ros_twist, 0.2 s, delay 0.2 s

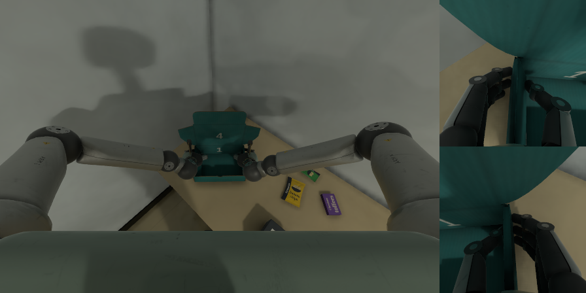R 550 -123 42, 72 1 -69, 1 -100 -1, 4, tips 0 -15 145, 23 5 146, 0 6 146, -23 6 146. L 544 123 43, 68 1 -74, 3 -100 1, 20, tips 0 29 144, 23 -8 147, 0 -9 146, -23 -20 144. Base. Head 0 57. Camera 124 0 774, 54 0 -84, 0 -100 0

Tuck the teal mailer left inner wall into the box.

right_twist: {linear: {x: 0.000, y: 0.000, z: 0.000}, angular: {x: 0.00, y: 0.00, z: 0.00}}
right_gripper: {position: 0.000}
right_thumb: {thumb_x: 0.000, thumb_y: 0.000, thumb_z: 0.000}
right_index: {index_x: 0.000, index_y: 0.000, index_z: 0.000}
right_middle: {middle_x: 0.000, middle_y: 0.000, middle_z: 0.000}
right_ring: {ring_x: 0.000, ring_y: 0.000, ring_z: 0.000}
left_twist: {linear: {x: 0.000, y: 0.000, z: 0.000}, angular: {x: 0.00, y: 0.01, z: -0.01}}
left_gripper: {position: 0.003}
left_thumb: {thumb_x: 0.000, thumb_y: 0.000, thumb_z: 0.000}
left_index: {index_x: 0.000, index_y: 0.005, index_z: 0.000}
left_middle: {middle_x: 0.000, middle_y: 0.005, middle_z: 0.000}
left_ring: {ring_x: 0.000, ring_y: 0.000, ring_z: 0.000}
cmd_vel: {linear: {x: 0.000, y: 0.000}, angular: {z: 0.00}}
head: {pan: 0.00, tilt: 0.00}
